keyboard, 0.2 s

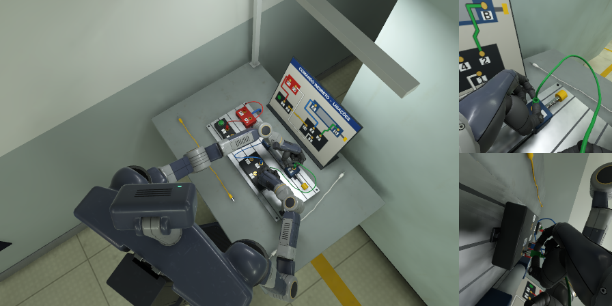R 118 1307 463, 15 50 85, -98 -1 18, 1, tips 16 36 105, 20 57 108, 7 45 63, -10 43 56, -22 42 51. L 237 1300 468, 17 75 -63, -97 4 -22, 2, tips 17 -34 106, 19 -57 107, 7 -45 63, -10 -43 56, -22 -42 51. Base. Camera 1382, -4 92 38, 100 4 0

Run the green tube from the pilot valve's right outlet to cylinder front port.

R> d1 f1 x1 thumb 0 2 -1 index 0 -1 -1 L> d1 f1 x2 thumb 1 -2 -1 index 1 1 -1
